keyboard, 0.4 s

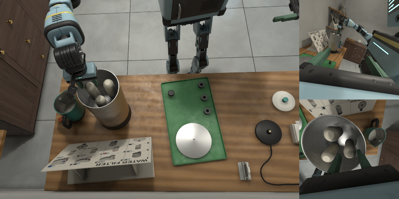R -293 811 388, -1 100 0, -99 -1 -15, 47. L 408 679 627, -99 9 -11, -12 -13 99, 110. Base. Camera 1148, -6 93 36, 100 6 0

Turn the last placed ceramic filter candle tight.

R> f7 q47
